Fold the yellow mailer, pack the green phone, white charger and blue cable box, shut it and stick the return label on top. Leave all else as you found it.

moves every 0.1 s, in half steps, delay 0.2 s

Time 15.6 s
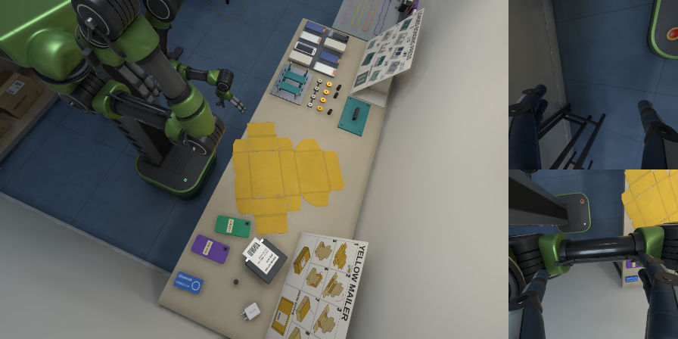C569 R430634351500600500592500460126t500425646i512574647m488574647e475656332 L493804456541590486422543545126t500575645i512426647m488426647e401748478

R496450500e500452500 L498448500e502448500
R498446502e500448500 L498446500e502448500
R498446502e500448500 L498448500e502448500
R498446502e500448500 L500448502e502448500
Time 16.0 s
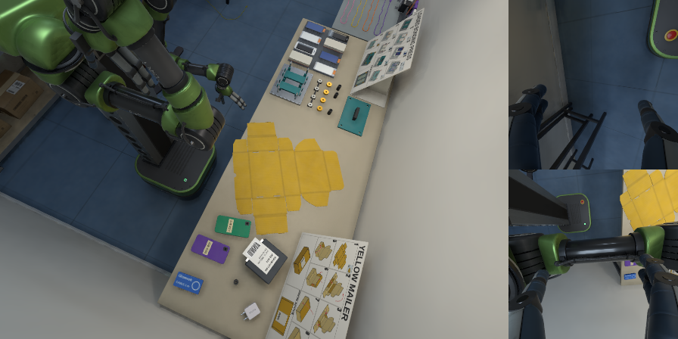C569 R430625351500600500592500460126t500425646i512574647m488574647e475648332 L493795456541590486422543545126t500575645i512426647m488426647e400739478

R498446502e500448500 L500446502e502448498
R498446502e500448500 L500444502e502448500
R498446502e500448500 L498444500e502448500
R498446502e500448500 L498446500e502448500
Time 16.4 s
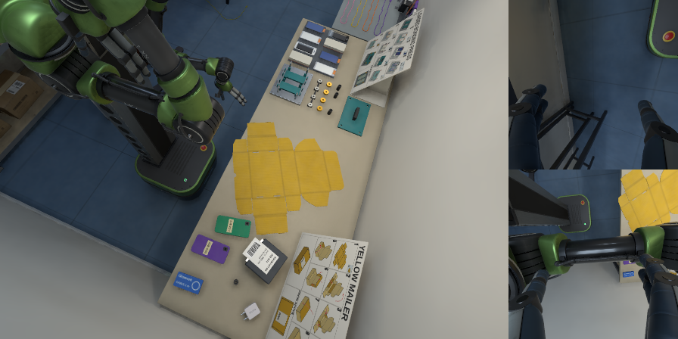C569 R430614351500600500592500460126t500425646i512574647m488574647e475638332 L493785456541590486422543545126t500575645i512426647m488426647e401729478

R496450500e500452500 L498452500e500448500
R496456500e500458500 L498458500e500448500
R496466500e500468500 L498466502e500454500
R498476502 L498474502e502466500
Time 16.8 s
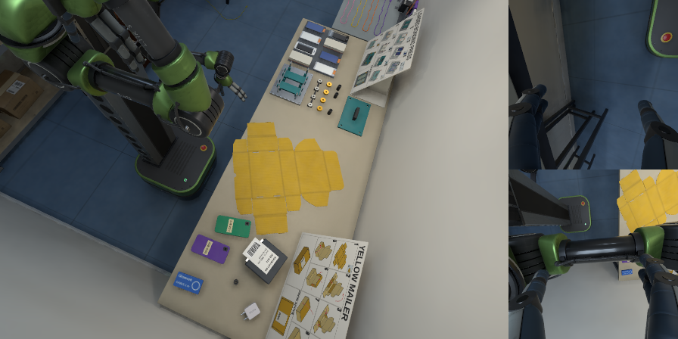C569 R430605351500600500592500460126t500425646i512574647m488574647e475629332 L493775456541590486422543545126t500575645i512426647m488426647e401720478

R498486502 L498484502
R498492502
hold
hold
